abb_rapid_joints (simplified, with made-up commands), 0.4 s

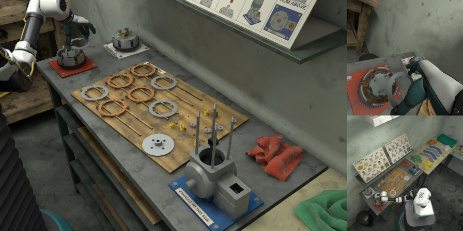R joints 18 2 100 -9 -79 14, 533 -274 119, 5 -3 -100, 96 -27 5, 96, tips 16 -20 119, 23 110 122, 4 91 125, -15 125 114, -28 111 98. Torso joints 449. Base. Camera -755 -767 759, 79 6 -61, 8 -100 0
MoveAbsJ [17.6,2.4,99.9,-8.8,-78.7,14.4], v10, fine, tool0;
g_MoveTo 96.0;
Set_thumb [16.1,-19.6,119.4];
Set_index [22.8,110.2,122.4];
Set_middle [4.3,91.1,124.5];
Set_ring [-14.6,124.9,114.2];
Set_little [-28.1,110.5,98.0];
Set_torso [448.7];
Set_base [0.0,0.0,0.0];

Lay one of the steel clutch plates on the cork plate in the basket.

MoveAbsJ [17.5,3.0,100.0,-8.1,-78.6,14.6], v200, fine, tool0;
Set_thumb [15.3,-17.9,119.8];
Set_index [22.8,113.1,120.5];
Set_middle [3.9,87.2,124.4];
Set_base [5.4,31.1,2.9];
